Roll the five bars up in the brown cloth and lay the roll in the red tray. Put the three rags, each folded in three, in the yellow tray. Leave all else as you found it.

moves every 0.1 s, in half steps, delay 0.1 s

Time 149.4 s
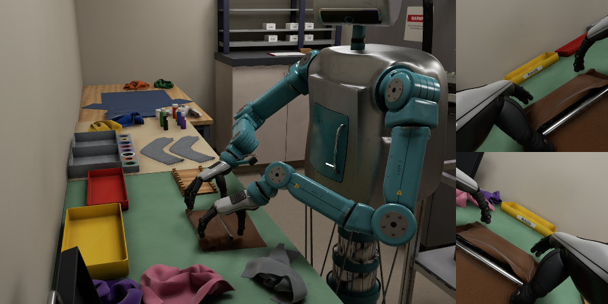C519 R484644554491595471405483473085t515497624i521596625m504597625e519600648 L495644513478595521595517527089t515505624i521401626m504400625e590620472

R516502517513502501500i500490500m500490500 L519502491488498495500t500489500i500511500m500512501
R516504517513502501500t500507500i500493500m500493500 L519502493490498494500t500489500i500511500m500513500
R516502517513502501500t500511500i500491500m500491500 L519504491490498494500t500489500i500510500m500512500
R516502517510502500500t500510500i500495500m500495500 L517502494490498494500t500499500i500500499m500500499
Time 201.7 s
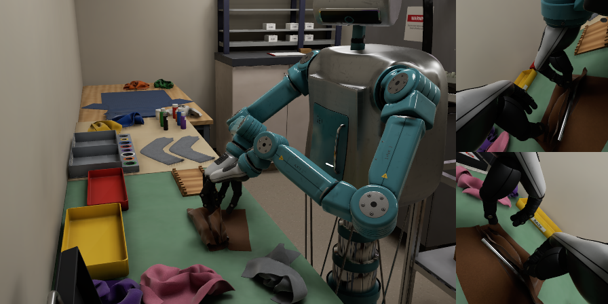C519 R491635543497600499406496465000t514543625i521550625m505547626e512600625 L494628516486599503596514476030t515476624i521430625m504431625e573606460

R491478498496500511500 L497486497
R491476498496500511500 L497484497
R493478498495500512500 L499484496
R493480498496500509500 L499486496
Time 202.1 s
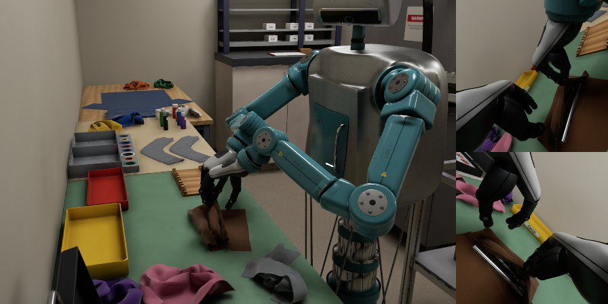C519 R488630542488599496407488465000t514543625i521550625m505547626e512599625 L493625516486599504596514476030t515476624i521430625m504431625e572605460

R496488499497500505500
R498494499499500502500
hold
hold
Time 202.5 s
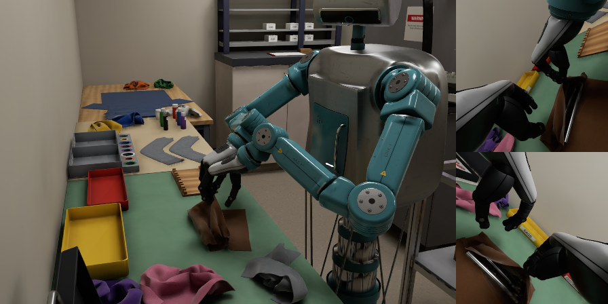C519 R487627542484598494408483466000t514543625i521550625m505547626e511599625 L493623515486599503596514476030t515476624i521430625m504431625e571604459

hold
R498500499 L502500500
R493498498 L508502500
R484496494 L518504500
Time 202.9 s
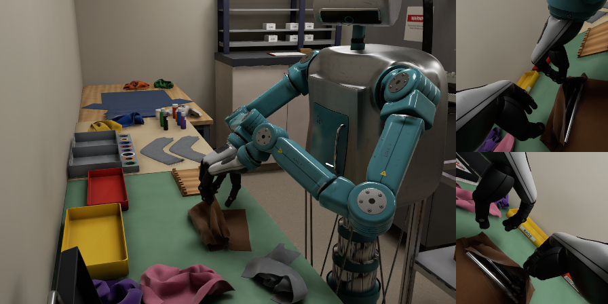C519 R487627542484598494408483466000t514543625i521550625m505547626e511599625 L493623515486599503596514476030t515476624i521430625m504431625e572604459

R477494489e490488492 L529508499
R472494486e487486491 L535510500
R468494487 L537510501
R466494488498498500500 L537512501500500498500
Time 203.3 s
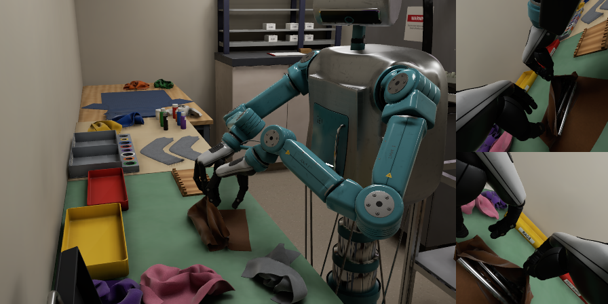C519 R483626540484598494408483466000t514543625i521550625m505547626e510597624 L498625515486599503596514476030t515476624i521430625m504431625e576605457

R466496486496498499500 L535514502499498496500
R466500488491496496500 L531518501498494490500
R464504488488492495500 L525524500496490484500
R463508490484490492500 L519528502495484481500
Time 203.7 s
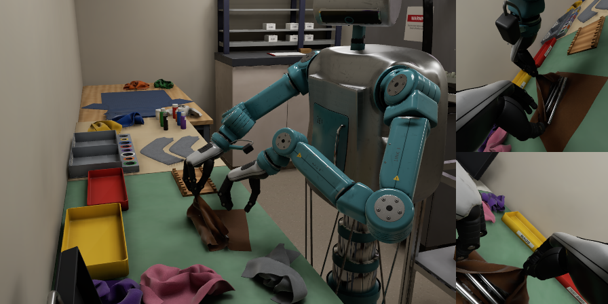C519 R475625536485598490408483464000t514543625i521550625m505547626e508595623 L506628515490599502597511477030t515476624i521430625m504431625e580607457

R463512492479488489500 L515530501496482476500
R463514492476488487500 L513532501498482474500
R465514492476488487500 L511534502498482476500
R465514492481488488500 L510532500497482478500
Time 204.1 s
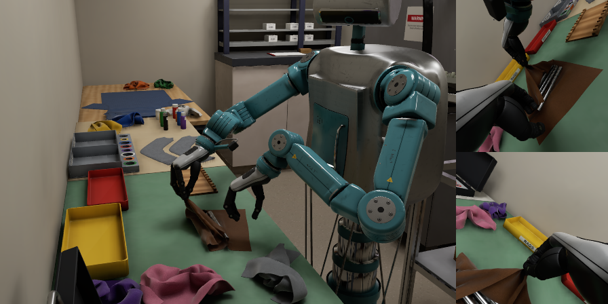C519 R468627534495597476410485459000t514543625i521550625m505547626e509595627 L510634515506600500599494490030t515476624i521430625m504430625e577609461

R467514491484490492500 L508530500498486482500
R471514492488494495500e496494499 L504526501499490488500
R476516493493498498500e497494495 L504524501500496492500
R478516495 L502522500
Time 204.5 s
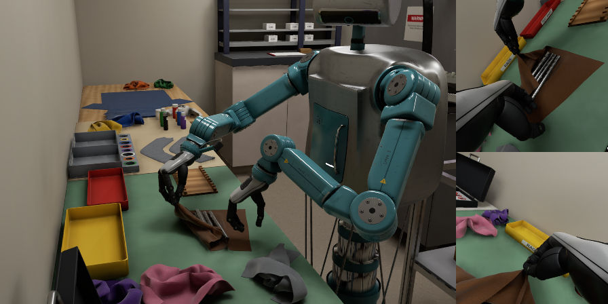C519 R461631531504593465412486454000t514543625i521550625m505547626e508595628 L513641516519598500598481500030t515476624i521430625m504430625e576611465

R483518496 L500520500500500500500
R489512496 L500514500
R496504499500500500500
hold
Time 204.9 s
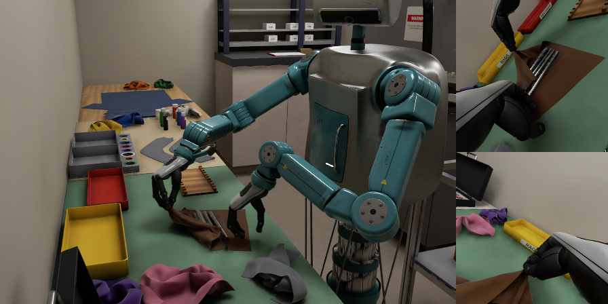C519 R457634530504593463412486454000t514543625i521550625m505547626e508594626 L513645515521598500598479501030t515476624i521430625m504430625e577612465

hold
hold
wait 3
L500506500
L500512500
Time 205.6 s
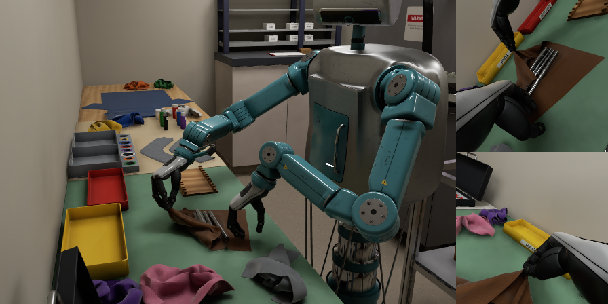C519 R457634531504593464412486454000t514543625i521550625m505547626e508594626 L513645516521598500598479501030t515476624i521430625m504430625e577612465

L500516500
L502514500
L509508502
L514504505
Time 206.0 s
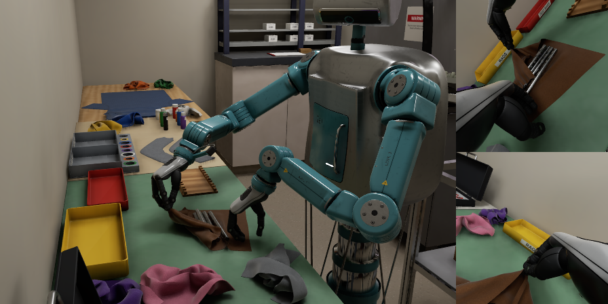C519 R457634531504593464412486454000t514543625i521550625m505547626e508594626 L513648516521598500598479501030t515476624i521431625m504430625e578612466

L518504508
L520502507
L520502507
L520504507e507500496
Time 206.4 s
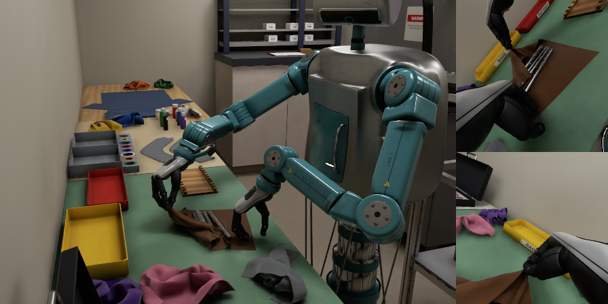C519 R457634531504593464412486454000t514543625i521550625m505547626e508594626 L516648517520598500598480501030t515476624i521431625m504431625e580613466

L520504507e507500496
L520502507i500500501e508502498
L518494508
L514484505
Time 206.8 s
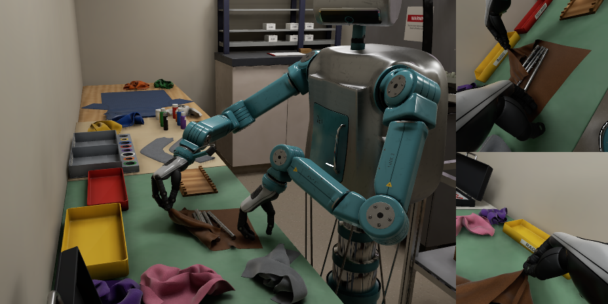C519 R457634531504593464412486454000t514543625i521550625m505547626e508594626 L520648519520598500598480501030t515476624i521430625m504431625e582613465

L505470503
L500464502
L500474500i500500499
hold
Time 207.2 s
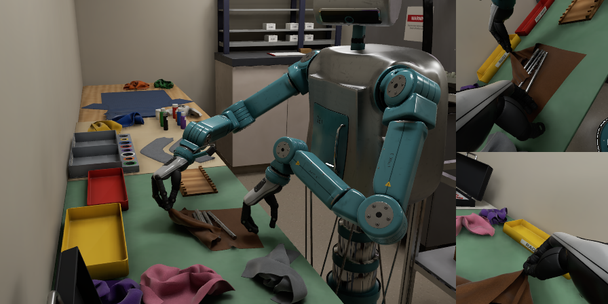C519 R457634531504593464412486454000t514543625i521550625m505547626e508594626 L522642519521598500598479501030t515476624i521431626m504431625e580613465

hold
hold
R500494500 L481502515501496512500t500499500i500501500m500501500
R498488499 L464504529499492523500t500497500
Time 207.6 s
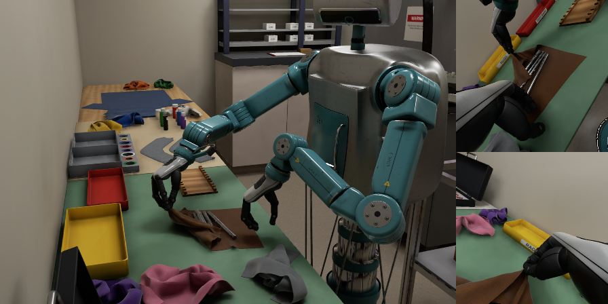C519 R457634531504593464412486454000t514543625i521550625m505547626e508594626 L522641519521598500598479501030t515476624i521431625m504431625e579613465

R498484499 L459504535498490527500t500499500m500502500
R498484500 L457504535498490527500t500498500m500501500
R498484500 L457504535499490529500t500493498i500505499m500503499
R498486499 L460506532498492527500t500498500i500503500m500503500
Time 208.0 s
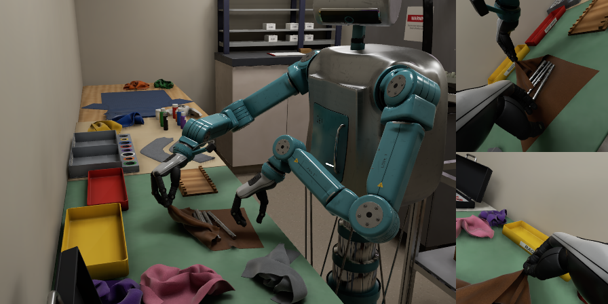C519 R457631530504593464412486455000t514543625i521550625m505547626e508593626 L513642526503600500600497507027t515474624i521432625m504432625e578616471

R500492498 L477510522498494519500t500496500m500502500
R500496500 L490518511498498511500t500503501i500499501
L499522502499500506500t500498500i500502500m500501500
R500500500 L500522500499500504500t500502500i500500501m500500501
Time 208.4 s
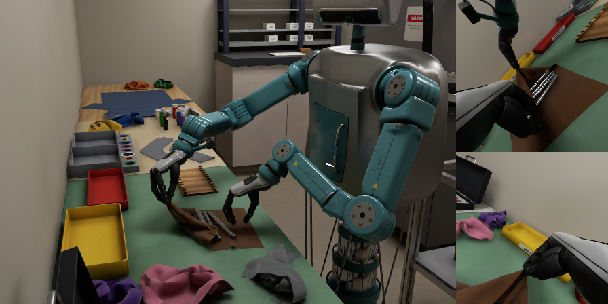C519 R457629530504593464412486454000t514543625i521550625m505547626e507592626 L507644531489599499599512512020t515470624i521434625m504435625e578618476

L500520498499500504500i500499500e506500492
L500518500t500504500i500497500m500497500
L498510499500502500500
L496506501t500503501i500498500
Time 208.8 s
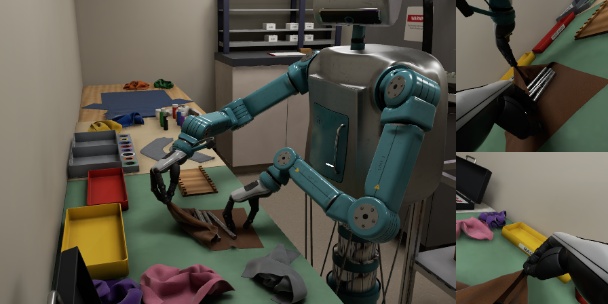C519 R457629530504593464412486454000t514543625i521550625m505547626e507593626 L506648531485599498598515512023t515472624i521434625m504434626e579618475

L494506499501504498500t500505501i500498500m500498500
L496506499t500506501i500497500m500497500
L496506499499502496500t501507501i500497500m500496500
L494506499499502496500m500497500
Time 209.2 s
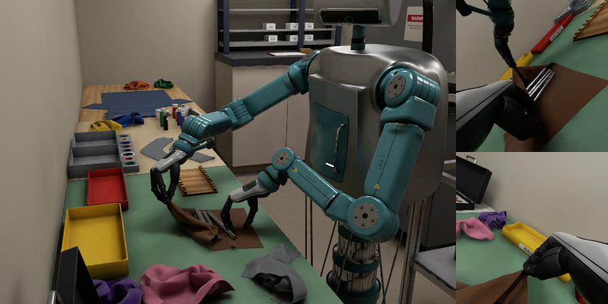C519 R457629530504593464412486454000t514543625i521550625m505547626e507592626 L505648531487599499599513509028t514475624i521431625m504431625e579618475

L496506499500504498500t501509501i500496500m500496500
L496508499500504498500i500498500
L496508499499504496500t502510500i500496500m500494500
L496508501t501508500i500498500
